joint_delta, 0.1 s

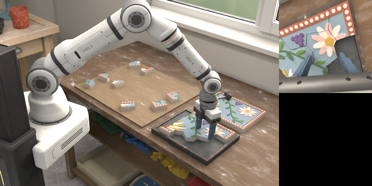R joints 61 50 88 0 42 -28, 355 -528 50, 0 0 -100, -55 -83 0, 69. Torso joints 527. Base. Camera -742 -825 873, 76 41 -51, 48 -88 1

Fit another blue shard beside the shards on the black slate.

R500500500500500500505 B500500500
